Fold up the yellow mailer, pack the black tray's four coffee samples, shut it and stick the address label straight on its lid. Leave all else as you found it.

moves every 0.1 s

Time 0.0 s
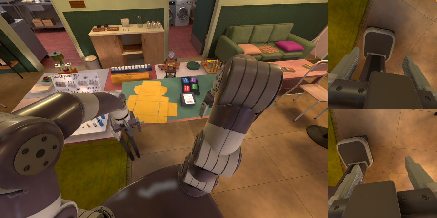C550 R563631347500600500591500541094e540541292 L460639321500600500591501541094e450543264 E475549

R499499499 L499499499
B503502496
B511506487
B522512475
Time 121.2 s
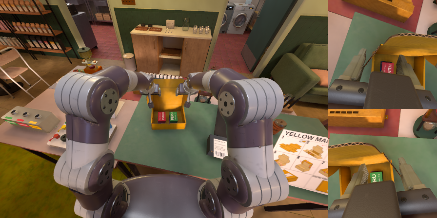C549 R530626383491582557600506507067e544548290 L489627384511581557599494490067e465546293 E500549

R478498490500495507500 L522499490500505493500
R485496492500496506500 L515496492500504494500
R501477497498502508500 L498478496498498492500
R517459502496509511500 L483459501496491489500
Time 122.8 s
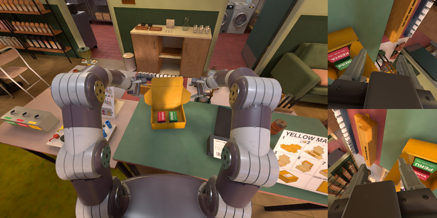C549 R544630392457576550508558419066e558556302 L475631393544576549510442581066e452553303 E500549

R476502483494494510500 L524502483494507490500
R474501488494494509500 L526500488494507491500
R474502495494495507500 L526502496495505493500
R476502499495497505500 L523503500496503495500
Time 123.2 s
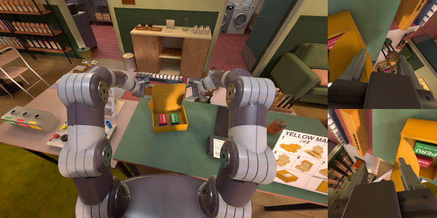C549 R534631389446574540508552415066e557558305 L485632390556574538510448585066e453554306 E500549

R483501499497498504500 L517502499497502496500
hold
L502499499
R499499499
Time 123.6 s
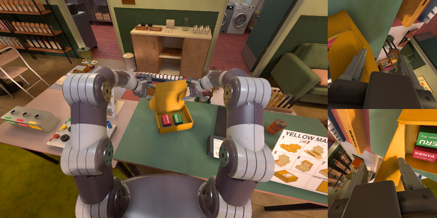C549 R531631389443573537508550414066e556559306 L489632389558573536510450586066e454556308 E500549

hold
hold
hold
hold
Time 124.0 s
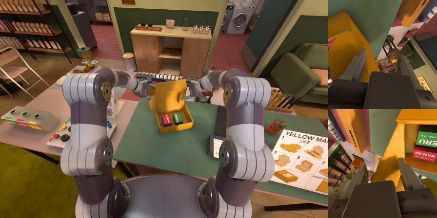C549 R531631389443573537508550414066e556559306 L489632389558573536510449586066e455556308 E500549

R509499497500501500500
R518499495
R522498496502501499500
R521499499503502498500 L499499499501499501500
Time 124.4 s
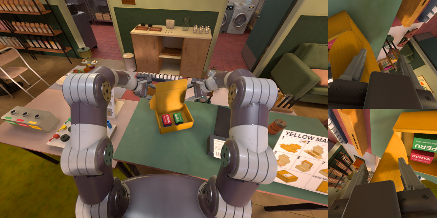C549 R538631388444573539507552415066e559558305 L488632389558573537510449586066e454556308 E500549

R516499501502502498500 L495498498504496506500
R511498502502501498500 L491496497507494510500
R510498503502501497500 L489495497509493512500
R510498504502501497500 L488495496508493512500
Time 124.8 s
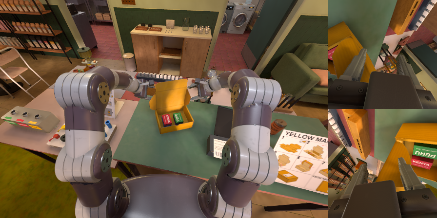C549 R544631389448574543508554416066e561558304 L485631389543576550510441580066e456551302 E500549

R511498507502502497500 L487497488
R511498509503503496500 L486499482501500501500
R507499506 L490500483499502498500
L496500487498502497500
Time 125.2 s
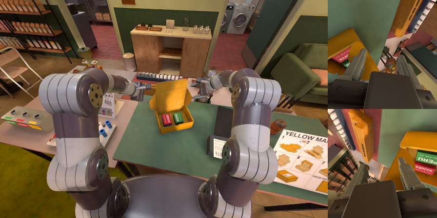C549 R548630392452575546508556417066e561558305 L480630383542575551511440580066e455548296 E500549

L499500493
hold
hold
hold
R492499497499499502500 L504500497499501498500
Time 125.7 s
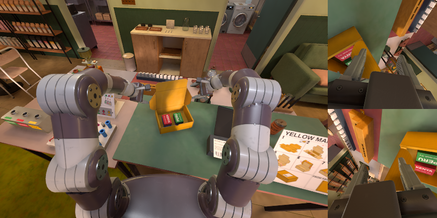C549 R548630392452575546508556417066e561558305 L480631382543576550511441580066e455548295 E500549

R486500496497498504500 L509500495498503497500
R486501496497497504500 L511500494497503496500
R489500497498498503500 L512501494497503495500
R490499498498499502500 L515501495497503495500
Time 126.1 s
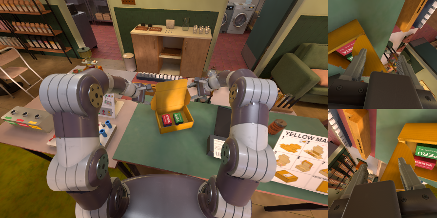C549 R542631391447574541507553415066e560559306 L484631379549575545511444582066e455548296 E500549

R489499499498499502500 L518501497497503495500
R489500500499499502500 L519500501497503495500
R490500500499499502500 L518500504497502496500
R491500500 L516500506497502496500
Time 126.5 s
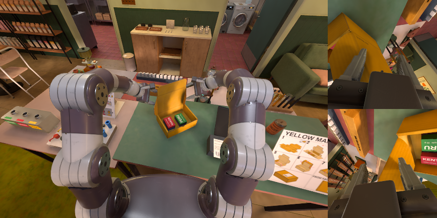C549 R538631391444573539507551414066e559560308 L492632380555574539511447584066e457550299 E500549

R493499500499500501500 L513500508497501497500
L508499506
R497500498500499500500
L500499499501500499500
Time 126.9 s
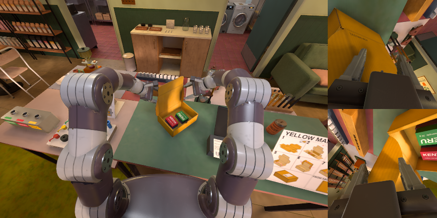C549 R536631392444573538507550414066e559560308 L496632382557574536510450586066e458552302 E500549

L499499499
hold
hold
R510499506501503497497 L488499503501499502500
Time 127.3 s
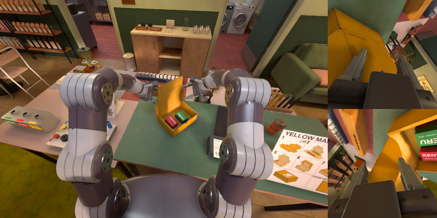C549 R536631392444573538507550414066e559560308 L496632382558573536510449586066e458552303 E500549

R520499511503503492500 L477498507503497504500
R523500511509493485497 L473497509504497505500
R523501507515482479500 L473497509504497505500
R522504499515476477497 L473498509503497505500
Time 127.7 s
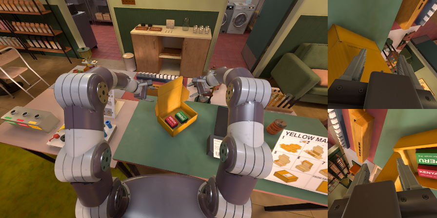C549 R546632396455578543528558423060e560561309 L485631387552575542510446583066e455552302 E500549

R521507490513474477500 L473498509503497505500
R520509484510474478497 L473498509504497505500
R518510481508473478500 L473497509504497504500
R515511480506471478497 L473497509503497504500
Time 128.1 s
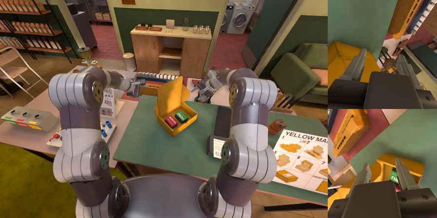C549 R555636390466585540573551454054e561559306 L473631391545575548511442581066e451552303 E500549

R511512479505470479500 L475498508503497505500
R504513478503467480497 L485498505
R497514478502465480500 L495499501501499501500
R493515479501463481497
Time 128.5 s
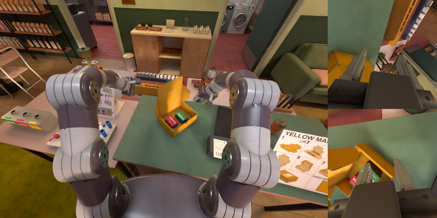C549 R557642381476592531597524501048e559558303 L466630394540576551511440580066e449553303 E500549

R491515480500461483500
R491516484499460484497
R492517489499463486500
R495511494500477492497
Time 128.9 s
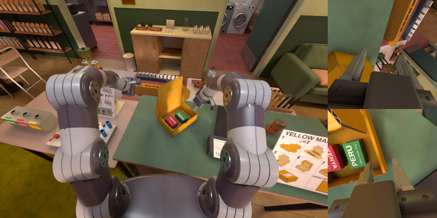C549 R553650375485597519582502557042e555559305 L467630394540576551511440579066e450553303 E500549

R498503498500493497500
R500499499500500499497
R500499499
R500501499
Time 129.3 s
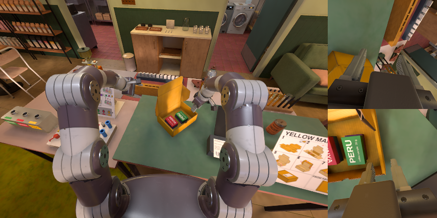C549 R553651374487598518578499562036e555560305 L467630394540576552511440579066e450553303 E500549

R499508500
R498516501
R498520502
R498520502
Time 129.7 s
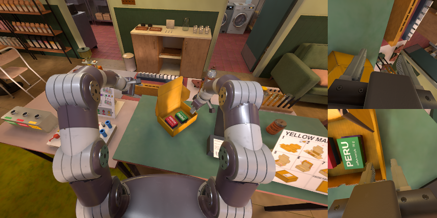C549 R552657375487598518579500562036e555563308 L467630394540576551511440579066e450553303 E500549

R498520502500499500500
R498518501
R499511500
hold
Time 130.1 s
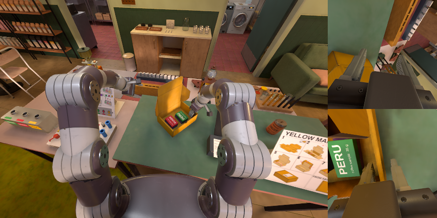C549 R551665376487598517578500562036e555567311 L467631394540576551511440579066e450553303 E500549

hold
hold
R500499500500500500464
hold
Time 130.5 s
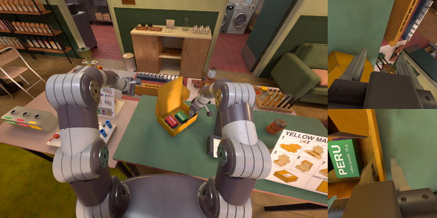C549 R551665376487598517578500562025e555567312 L467630394540576551511440579066e450553303 E500549

R500499499
hold
hold
hold
R497499496500504500500
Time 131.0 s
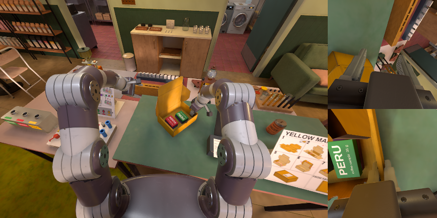C549 R551665376487598517579500562012e555567312 L467630394540576551511440579066e450553303 E500549

R494499493501507500500
R491499490501510500500
R489499487500512501500
R487499486500513501500
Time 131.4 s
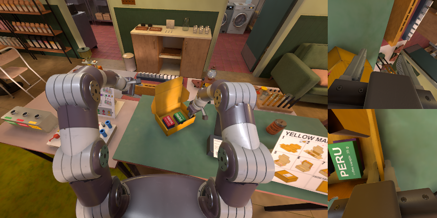C549 R547665372489597520588500547012e552564308 L467630394540576551511440579066e450553303 E500549

R485499485500514500500
R483499484499516500500
R482498484499516500500
R481499484499515500500
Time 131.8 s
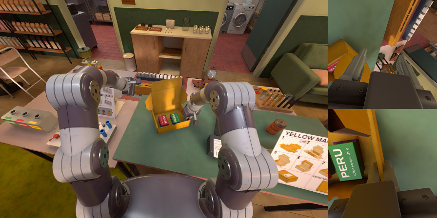C549 R539665365495597522597499525012e547561304 L467630394540576551511440579066e450553303 E500549

R481499485500515500500
R482499486500514500500
R483499487499513500500
R485499489499510501500
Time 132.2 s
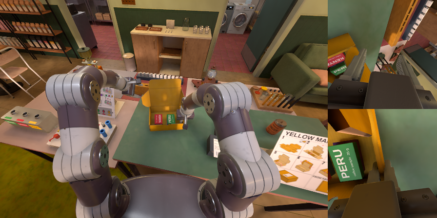C549 R532665359500597523600499504012e541559300 L467630394540576551511440579066e450553303 E500549

R488499491500508501500
R494499495
R498499498499501500500
hold
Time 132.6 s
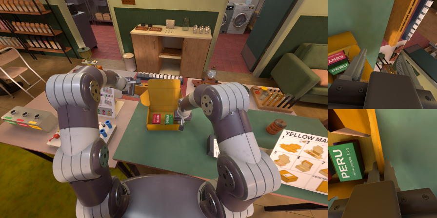C549 R529665358500597523600500499012e539558299 L467631394540576551511440579066e450553303 E500549

R501499499
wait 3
R501499499
hold
hold
L505500493499502497500
L510501487497503495500
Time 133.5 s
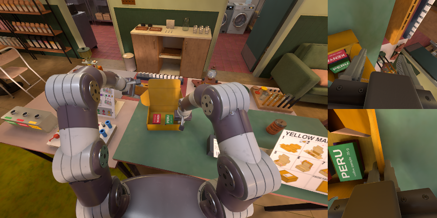C549 R529665358500597523600500499012e540558299 L468631392543575550510441580066e450553303 E500549

L514501487496503494500
L517501489496504493500
L519501492496505493500
L521501495496504494500
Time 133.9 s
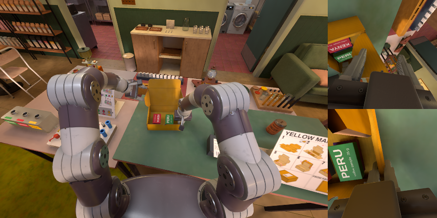C549 R529665358501597523600500498012e540558299 L475632388553574542510445583066e450553304 E500549

R500499499 L521501499496503495500
L520501502496502496500
L517500505
L514499506499500498500
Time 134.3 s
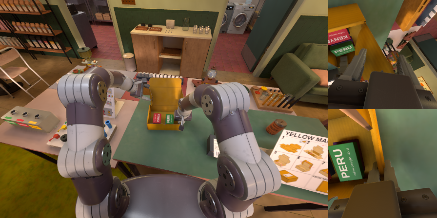C549 R530665358501597523600500497012e540558299 L483632390557573537510449586066e452555307 E500549

L512499507
L509499507
L505499504500500500500
L501499500
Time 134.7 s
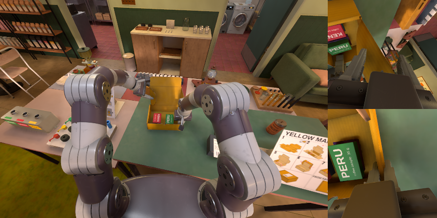C549 R530665358501597522600500497012e540558299 L486632392557573536510450586066e454557309 E500549

L495499494
L489499489
L484498489502499501500
L480498492503498503500
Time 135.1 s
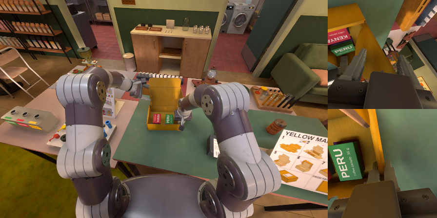C549 R529665358500597523600500498012e540558299 L480632389556573538510448585066e452555307 E500549

L479497496504498504500
L480498500504497505500
L488499500503498504500
L496499499
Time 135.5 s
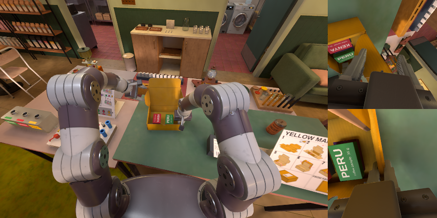C549 R529665358500597523600500498012e540558299 L474632388551574543510445583066e450553304 E500549

hold
hold
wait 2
L495498504501499502500
L491498507503498504500
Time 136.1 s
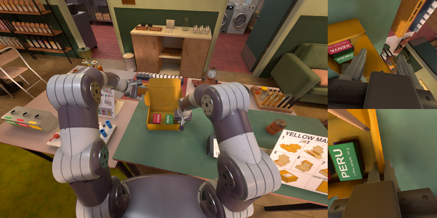C549 R529665358500597523600500498012e540558299 L473631389550575544510444582066e450553304 E500549

L493499505
hold
hold
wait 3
L501499498
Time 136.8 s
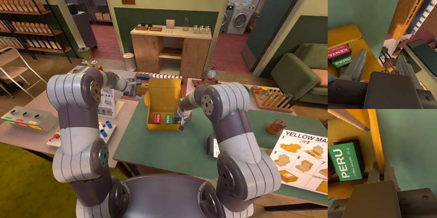C549 R529665358500597523600500498012e540558299 L471631391548575546511443581066e450553304 E500549

hold
hold
hold
R500499499500500500540 L500499499500500500497
hold
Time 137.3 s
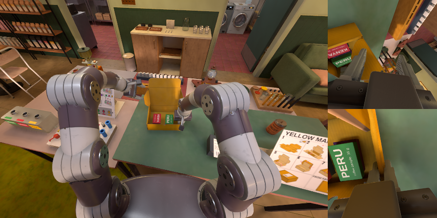C549 R529665358500597523600500498012e540558299 L471631391548575546511443581066e450553304 E500549

hold
hold
hold
hold
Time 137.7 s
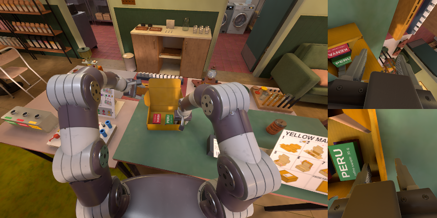C549 R529665358500597523600500498052e540558299 L471631391548575546511443581063e450553304 E500549

L501499499500500500497
hold
L500499499500500500497
hold
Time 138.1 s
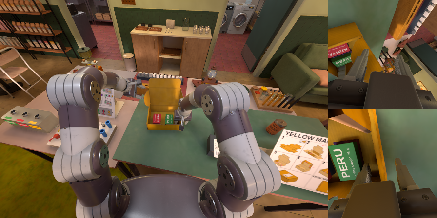C549 R529665358500597523600500498052e540558299 L471631391548575546511443581057e450553304 E500549

L500499499500500500497
hold
hold
hold
R501492498
